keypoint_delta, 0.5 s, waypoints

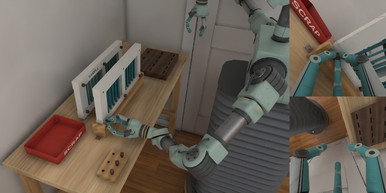R 297 579 1332, 0 100 0, -31 0 95, 62, tips 0 -39 147, 33 19 146, -34 20 147. L -140 811 858, -94 -3 35, 3 -100 -1, 9, tips 0 13 146, 11 -6 146, -10 -6 146. Base. Camera 847, 1 61 79, 100 -2 0

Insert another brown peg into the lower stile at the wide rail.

R500500500502500496499500504t500500500i500501500m500500500 L499499500499510501500492501t500498499i497502499m503502499 B500500500
